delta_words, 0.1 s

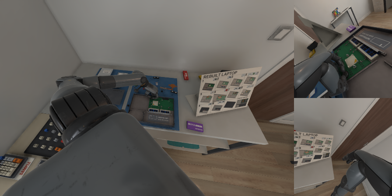R 555 231 109, 0 100 0, 74 0 68, 96, tips 17 -13 122, 29 106 123, 6 107 125, -18 107 121. L 40 634 454, 0 100 -1, -99 0 14, 3, tips 18 -31 108, 25 -57 109, 6 -44 75, -13 -40 67. Base. Head 48 55. Camera 661, 0 82 58, 100 0 0

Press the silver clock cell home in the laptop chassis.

R right 0 L left 1 down 9 near 1 tipaway 0 close 3t500495500i500499501m500500501r500500501 B500500500 E500500
